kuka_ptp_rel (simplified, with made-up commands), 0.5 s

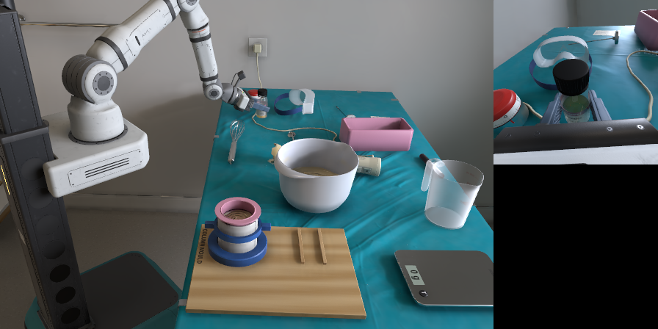R joints -13 58 105 -138 53 -11, 735 27 43, 84 -37 -41, -41 -91 -1, 42. Torso joints 490. Base. Camera -373 -1160 701, 57 66 -49, 76 -65 2

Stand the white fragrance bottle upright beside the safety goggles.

PTP_REL {A1 -0.01, A2 -0.08, A3 0.15, A4 -0.05, A5 0.09, A6 0.10}
GRIP(66.1)
